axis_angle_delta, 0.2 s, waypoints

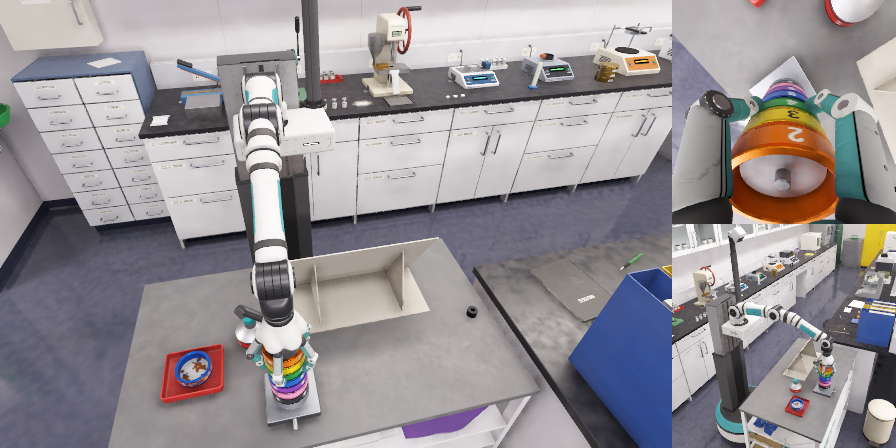R 811 -52 172, 3 0 -100, 0 100 0, 81, tips 0 -50 146, 48 -15 146, 28 39 146, -27 38 146, -46 -14 146. Base. Camera 1287 -45 943, -75 17 -64, 23 97 -1

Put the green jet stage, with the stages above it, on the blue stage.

position: 0.0 0.0 -0.1; rotation: 0.09 -0.99 -0.09 0.1; gripper: 6.6; thumb: 0.0 3.3 -1.2; index: -4.7 1.7 -2.4; middle: -2.8 -4.0 -2.4; ring: 3.0 -3.8 -2.5; little: 4.5 1.6 -2.3
